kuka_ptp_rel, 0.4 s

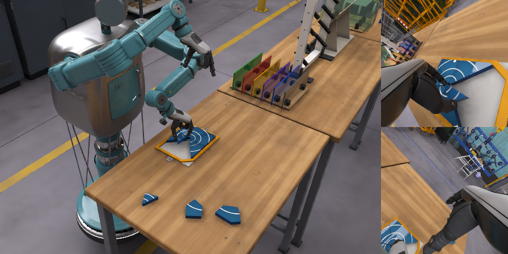R joints 127 10 -82 88 -97 96 -102, 485 16 372, 0 0 -100, 100 0 0, 72, tips 15 -12 123, 15 106 124, 6 44 75. L joints 93 -3 -104 95 66 -109 150, 427 -1 49, 0 0 -100, -62 -79 0, 25, tips 15 -19 124, 15 -75 125, 6 -45 63. Torso joints 301. Base. Camera 1034 -1046 1028, -38 69 -61, 87 50 3

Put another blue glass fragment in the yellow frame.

R: PTP_REL {A1 -0.07, A2 0.00, A3 -0.05, A4 0.02, A5 -0.04, A6 -0.05, A7 0.02}
R: GRIP(71.8)
L: PTP_REL {A1 -1.23, A2 0.29, A3 0.66, A4 -0.16, A5 -1.34, A6 -0.68, A7 -0.52}
L: GRIP(10.0)
